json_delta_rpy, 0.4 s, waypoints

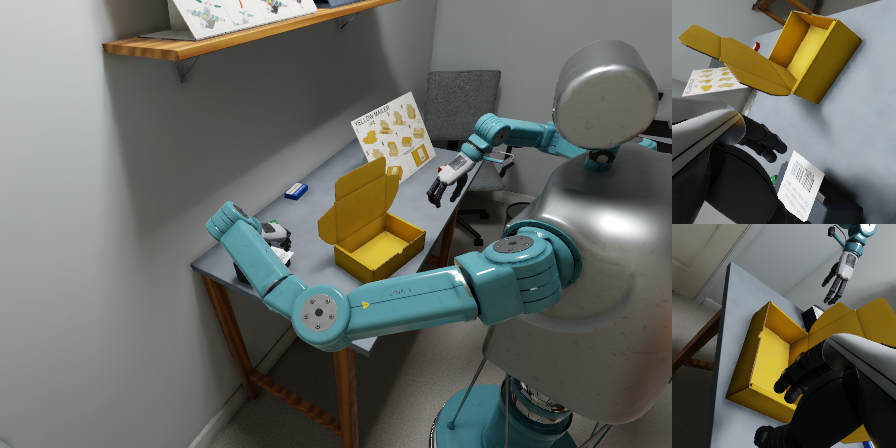R 416 -98 163, 14 -3 -99, 32 95 1, 37, tips 15 21 124, 21 73 126, 4 73 125. L 596 388 140, 34 3 -94, -9 100 0, 88, tips 15 5 125, 21 -98 126, 4 -98 125. Base. Camera -41 686 734, 62 -51 -60, -66 -75 -5

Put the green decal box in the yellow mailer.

{"right": {"position": {"x": 0.3, "y": -0.8, "z": -0.4}, "rotation": {"roll": 0.0, "pitch": 0.1, "yaw": 0.0}, "thumb": {"thumb_x": 0.2, "thumb_y": 0.1, "thumb_z": 0.0}, "index": {"index_x": 0.0, "index_y": 0.1, "index_z": 0.0}}, "left": {"position": {"x": 0.7, "y": -0.7, "z": -0.3}, "rotation": {"roll": 0.1, "pitch": 0.0, "yaw": 0.0}, "thumb": {"thumb_x": 0.7, "thumb_y": 0.1, "thumb_z": -0.1}, "index": {"index_x": -0.1, "index_y": 0.0, "index_z": 0.0}, "middle": {"middle_x": 0.1, "middle_y": -0.4, "middle_z": -0.1}}, "base": {"forward": 95.0, "left": 49.9, "turn_left": -11.8}}
